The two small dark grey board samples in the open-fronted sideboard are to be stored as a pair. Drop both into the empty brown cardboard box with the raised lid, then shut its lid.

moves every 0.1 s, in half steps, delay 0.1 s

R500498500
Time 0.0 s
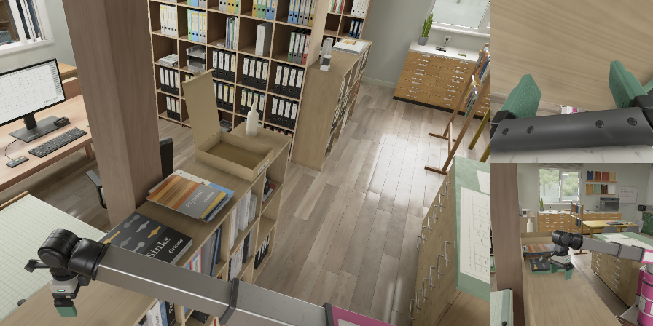C534 R398710390500600500496500600094e422668387

R507494504
R519486508499500504500
R542476519499500507500
R563466531501502511500
R585466541500504513500
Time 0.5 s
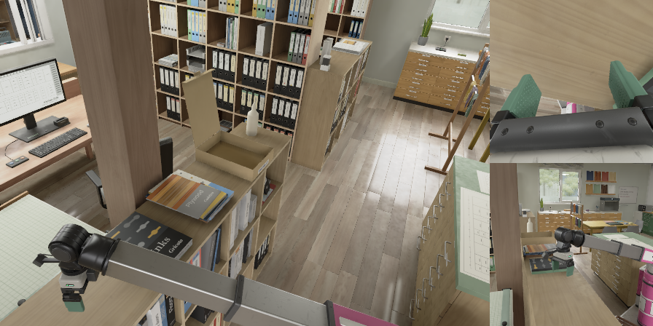C534 R404707392496600500496500600094e428666389

R603472548500504513500
R612484553500504510500
R615492555499506507500
R615496555501508506500
R616500554501508506500
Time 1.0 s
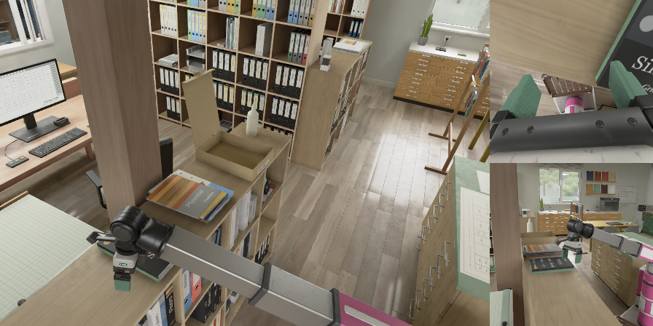C534 R433702406486599500501500600094e459662400

R616500554501508506500
R617500557501508506500
R612502558501508506500
R609504563502508504500
R606506569502508504500
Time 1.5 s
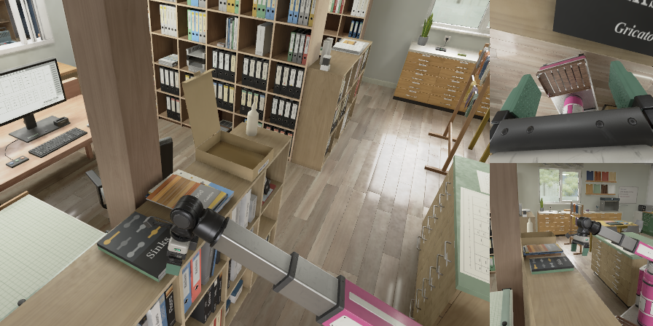C534 R463702421480598501508501600094e492664412

R604510575500508503486
R600514579500508500500
R594518584500508500500
R588522588500508500500
R583524594501508498500
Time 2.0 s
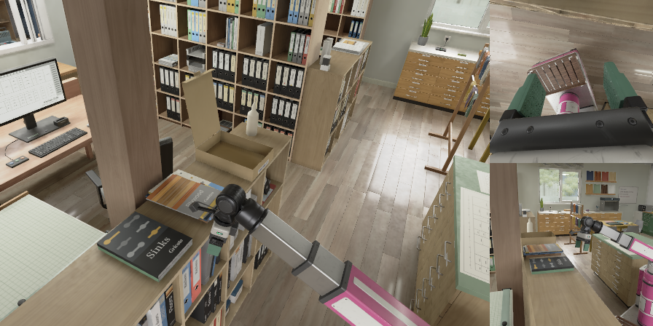C534 R491706442478598502515501599080e519668429

R578526597503508497500
R573530601503508497500
R564534604500506497500
R559536608499506494500
R558536609499508494500
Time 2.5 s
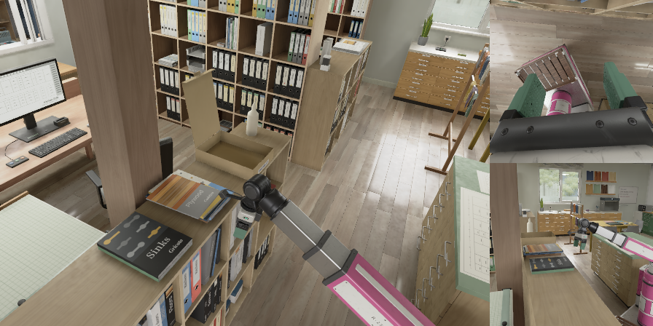C534 R511715469480598504522501598080e538676450

R555536610501508496500
R555538610501506496500
R555538610499506494500
R554538611499508494500
R554536611499508494500
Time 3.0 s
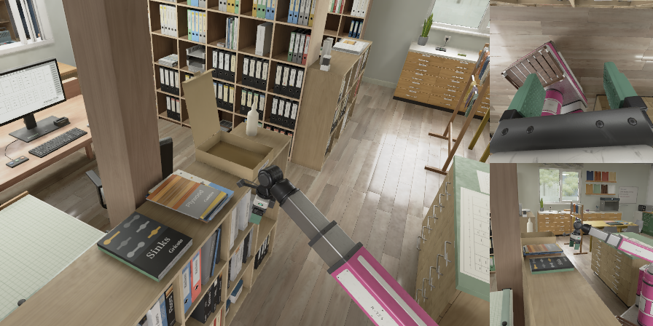C534 R527725498485599504528501596080e549684476

R555536610499506494500
R553536608499506494500
R553538608499508494500
R555538610501508496500
R555536610501506496500
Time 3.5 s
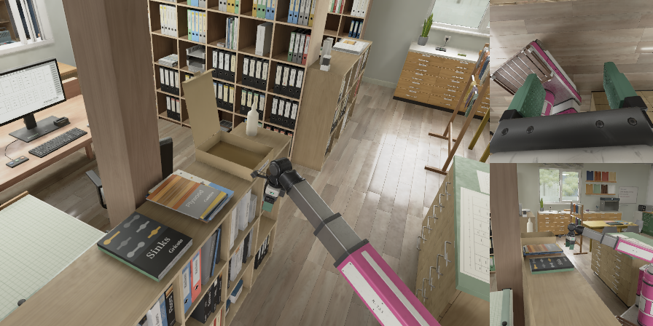C534 R542736527489599503534501594080e560693503

R553536608499506494500
R553536608499506494500
R556536608499508494500
R556534608499508494500
R556536608498508496500
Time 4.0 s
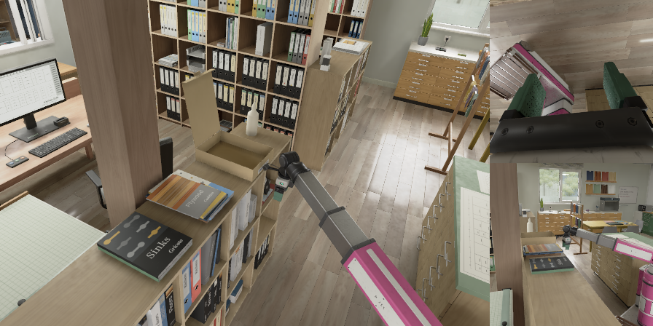C534 R557746557493600502540500592080e570701530

R555536607498506496500
R555536607499506494500
R555534607499506494500
R556534608498508496500
R553534600498508496500
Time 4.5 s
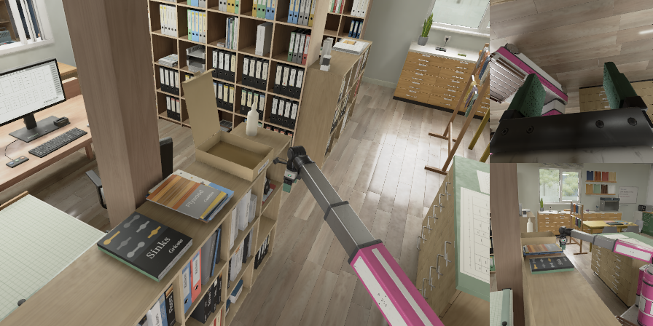C534 R573757586497600501545501589080e581710559

R547528590501506496500
R537520569501504496500
R524514546
R512506523
R504500508
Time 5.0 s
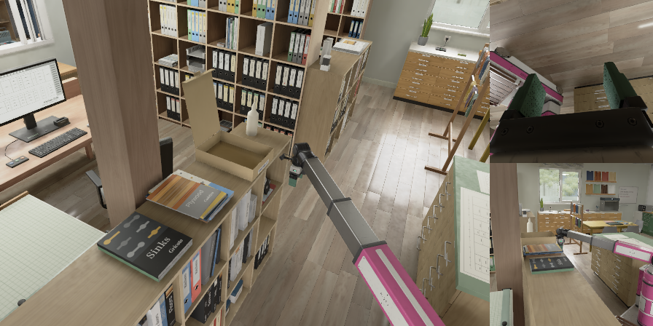C534 R583764605500600500549500587080e590717580

R500496500
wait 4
R497494497
R497492497
hold
hold
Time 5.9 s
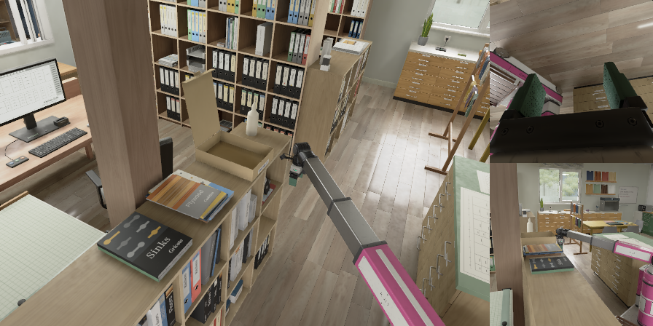C534 R583764606500600500549500587080e590717581

hold
R499506504500500500476
R498518512
R495534525500500503500
R495548535502498504500
R496562543502498504500
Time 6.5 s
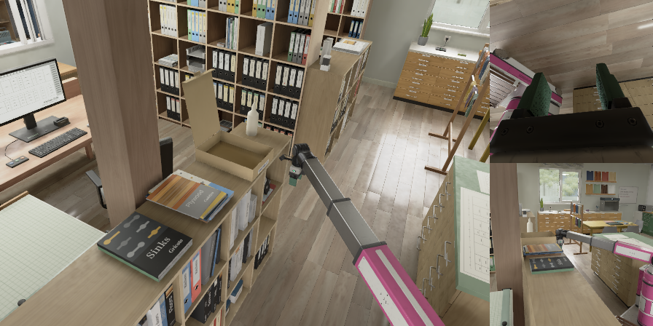C534 R583768608499600500549500587056e590720584

R495568547503498503500
R492568551505496504500
R489566551503496505500
R481556549502498504500
R469544544
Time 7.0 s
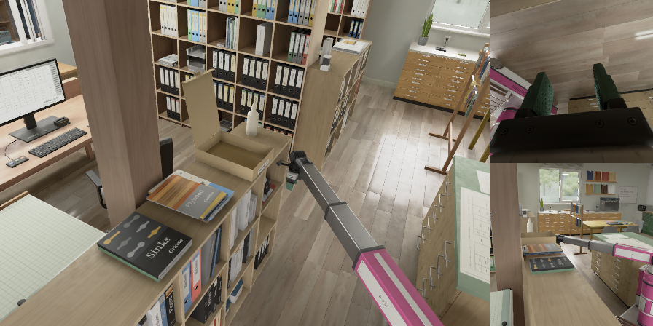C534 R581786622495600502547500588056e590737596

R457528540502498501500
R451516535
R446506531
R445500530
R444496527
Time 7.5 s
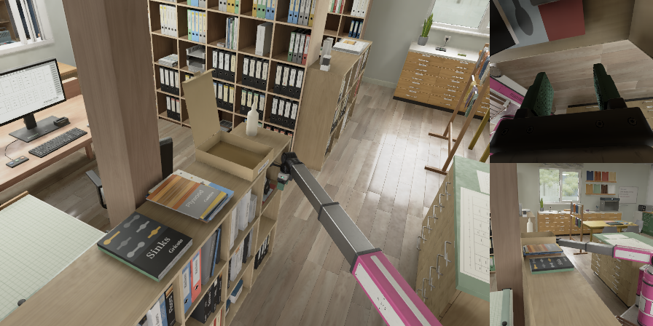C534 R570795632494600503546500589056e580744607

R446496525
R456496519
R470496514
hold
R494496501
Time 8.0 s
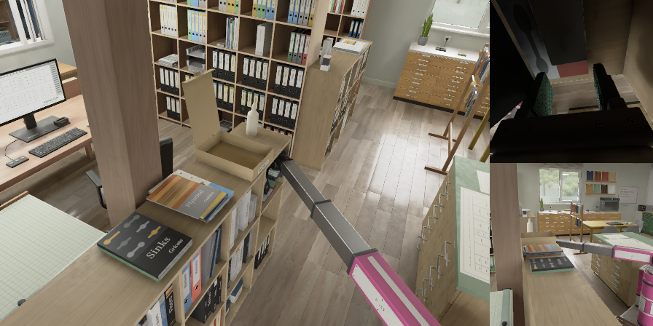C534 R558795639494600503546500589056e569744613

hold
hold
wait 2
R503496500
hold
hold
